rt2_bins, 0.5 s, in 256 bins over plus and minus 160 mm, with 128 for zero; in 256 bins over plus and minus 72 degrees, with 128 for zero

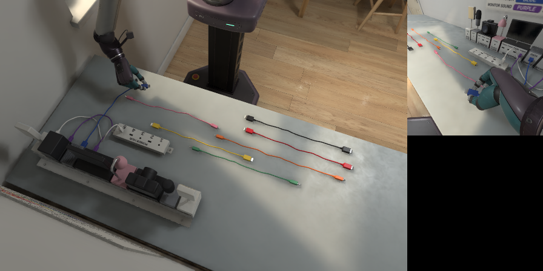R 431 -184 831, -18 50 -85, 91 41 5, 5, tips 16 33 124, 16 60 125, 7 45 63, -10 42 56, -22 41 51. Base. Camera 969 316 1797, -39 -17 -90, -37 93 -1

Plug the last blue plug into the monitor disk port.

0 170 127 160 134 113 64 255 129 135 125 130 121 125 128 128 128 128 129 128 128 128 128 128 128 128
